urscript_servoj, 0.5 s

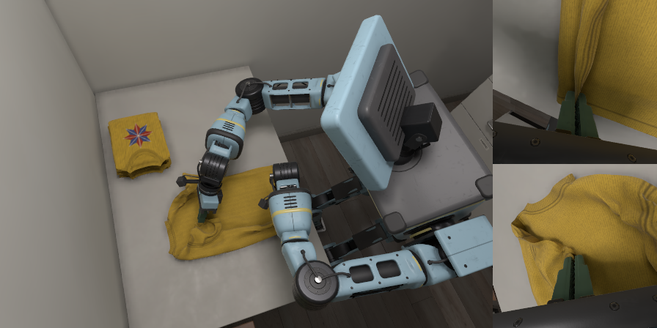R joints 97 32 -69 94 66 -68 66, 608 -86 27, 32 39 -86, -8 -90 -43, 3. L joints 119 -1 -99 104 98 -99 105, 329 -11 30, -13 34 -93, -4 -94 -34, 3. Torso joints 338. Base. Camera 646 233 1053, -21 -40 -89, -95 30 8
servoj([1.6877, 0.5608, -1.1997, 1.6404, 1.1558, -1.1902, 1.1440]) # right
rq_move(248) # right
servoj([2.0760, -0.0111, -1.7267, 1.8194, 1.7030, -1.7362, 1.8257]) # left
rq_move(247) # left
set_torso([0.338])
set_base([0.000, 0.000, 0.0000])

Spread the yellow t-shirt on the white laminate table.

servoj([1.6878, 0.5605, -1.1991, 1.6407, 1.1541, -1.1916, 1.1469]) # right
rq_move(180) # right
rq_move(178) # left
set_base([0.000, 0.000, 0.0001])
